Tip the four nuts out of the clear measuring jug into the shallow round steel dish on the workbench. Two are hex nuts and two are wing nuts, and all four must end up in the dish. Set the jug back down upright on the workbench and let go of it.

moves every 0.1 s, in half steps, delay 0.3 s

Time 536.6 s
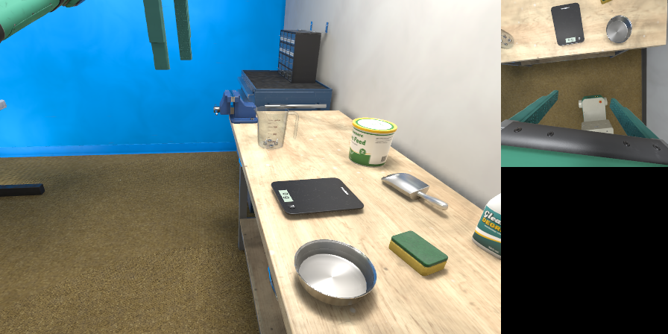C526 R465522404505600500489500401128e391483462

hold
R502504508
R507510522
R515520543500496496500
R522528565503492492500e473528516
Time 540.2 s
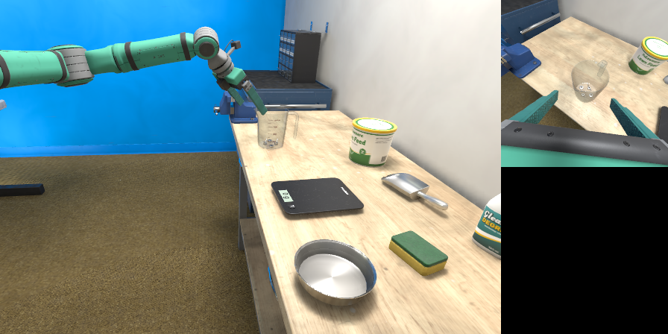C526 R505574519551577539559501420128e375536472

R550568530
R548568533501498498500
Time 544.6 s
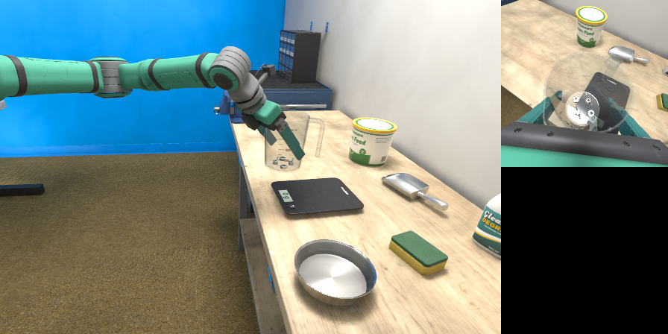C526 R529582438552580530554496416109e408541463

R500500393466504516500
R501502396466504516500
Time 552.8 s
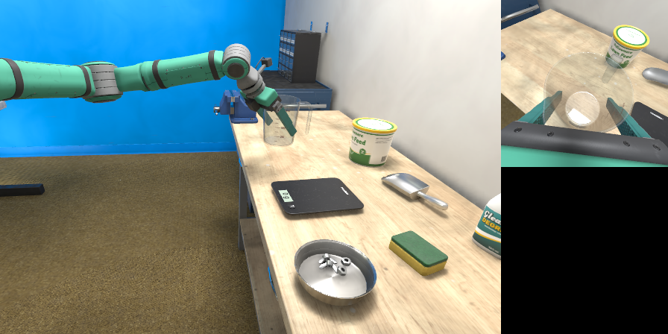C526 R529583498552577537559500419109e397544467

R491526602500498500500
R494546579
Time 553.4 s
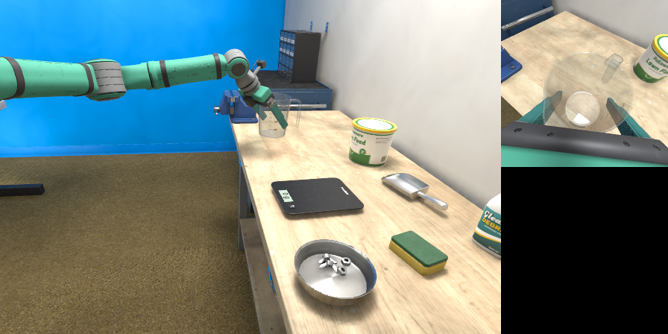C526 R526590528551577538560500420109e400544465

R501520498
R500508500
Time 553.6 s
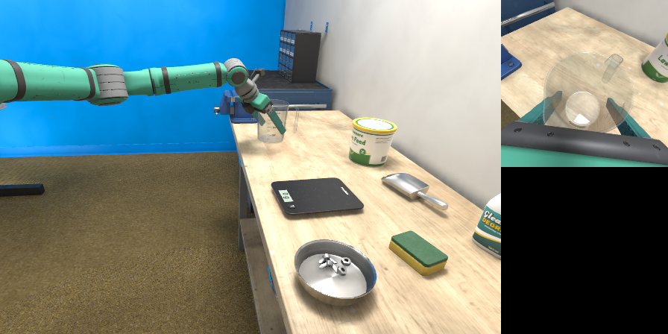C526 R526598532551577539561500421109e401549464

hold
hold
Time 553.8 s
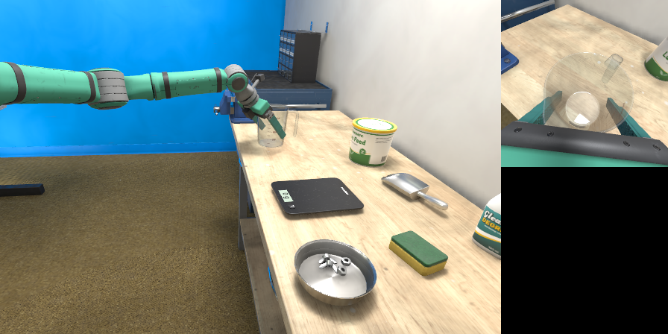C526 R526602531551577539561500421109e401550464

R500502500500500500519
hold
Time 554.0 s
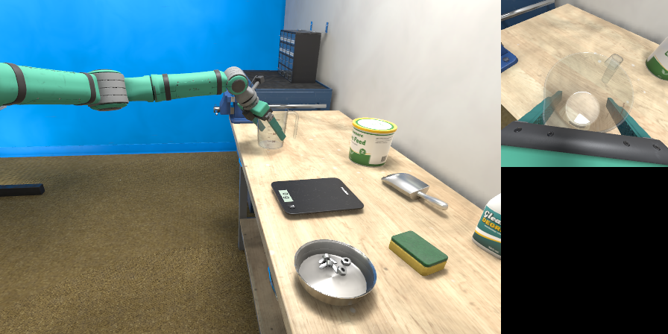C526 R526602532551576539561500421109e401550464

hold
hold
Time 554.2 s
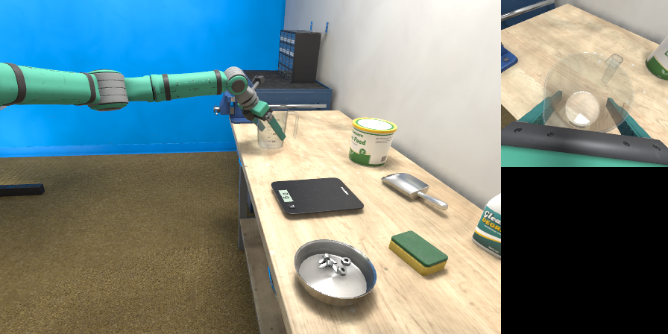C526 R526602532551576540561500421115e401550464

R499498497
R493488493
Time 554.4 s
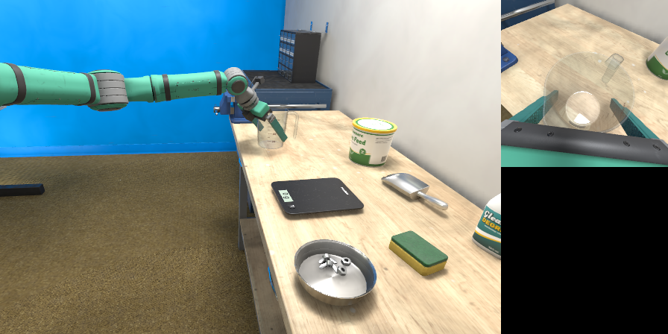C526 R526602532551576539561500421128e401550464

R484476487
R472456477
R459438468
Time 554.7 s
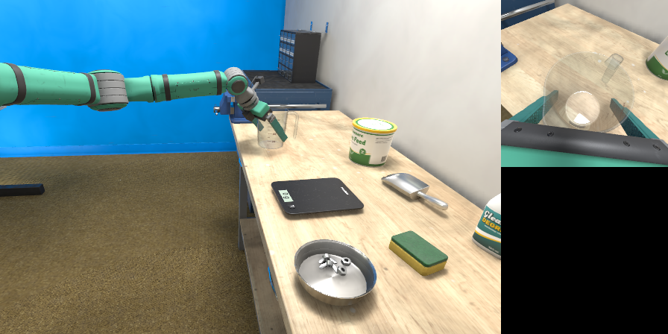C526 R526602531551576539561500421128e401550464

R452426464e438470522
R450424460
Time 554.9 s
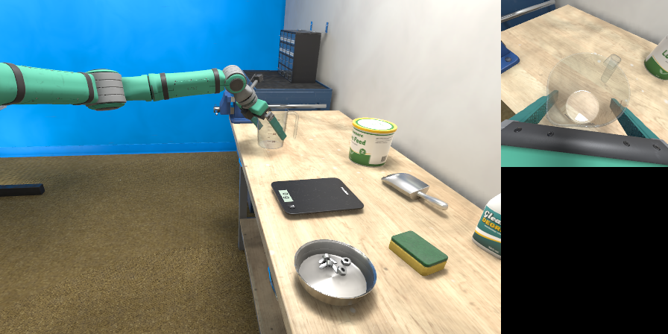C526 R523599529551576540561500421128e396549466

R450422460
R451428461
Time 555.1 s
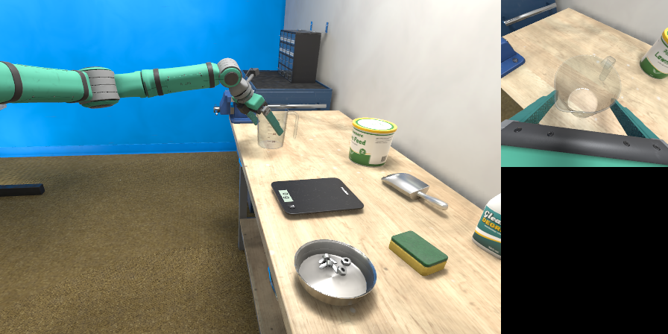C526 R520593527551576540561500421128e392548467

R462444471
R476464482
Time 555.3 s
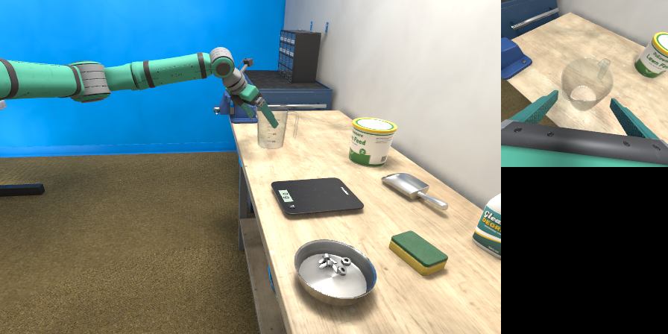C526 R513583521551576540561500421128e382544470

R489482491
hold
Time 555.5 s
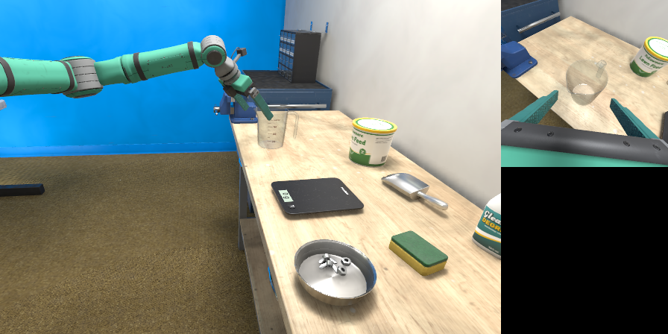C526 R509577518551576540561500421128e379542471

hold
hold
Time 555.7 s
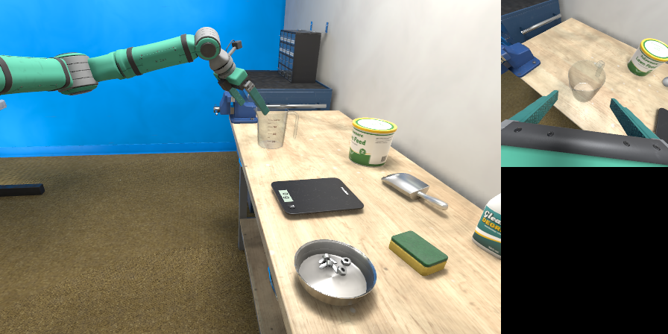C526 R506572516551576540561500421128e376540471

hold
hold
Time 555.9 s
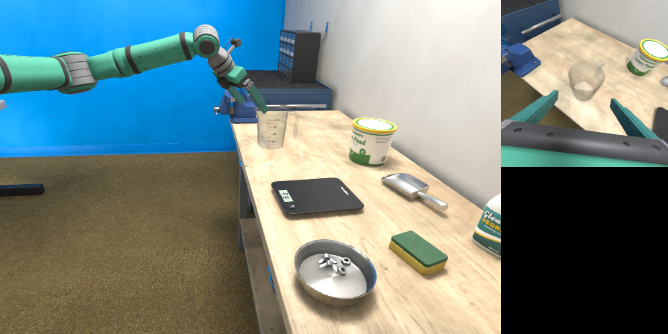C526 R505572516551576539561500421128e376540471

hold
hold
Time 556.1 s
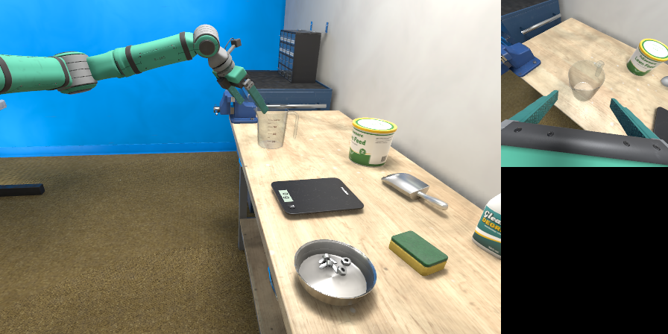C526 R506572516551576539561500421128e376540471

hold
hold
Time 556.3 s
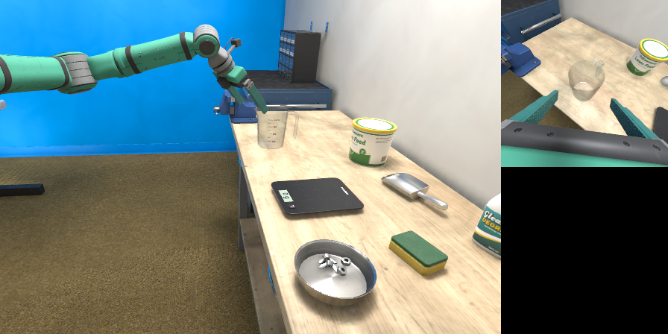C526 R506572516551576539561500421128e377540471

hold
hold
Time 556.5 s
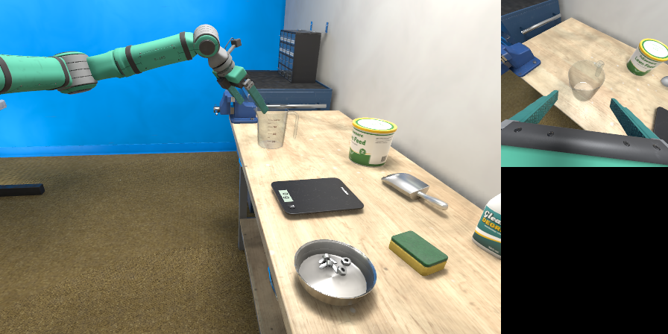C526 R506572516551576539561500421128e377540471

done
